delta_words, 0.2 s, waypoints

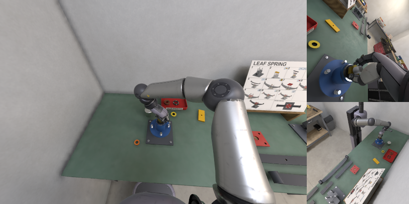R 42 483 302, 0 100 0, 91 0 -42, 24, tips 12 21 104, 21 58 105, 5 58 105, -8 36 47. Base. Head 4 49. Camera 646, 0 75 66, 100 0 0

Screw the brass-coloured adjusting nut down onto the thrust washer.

R left 1 near 1 cw 36 close 15t503525491i498487496m499488496r500500500 B500500500
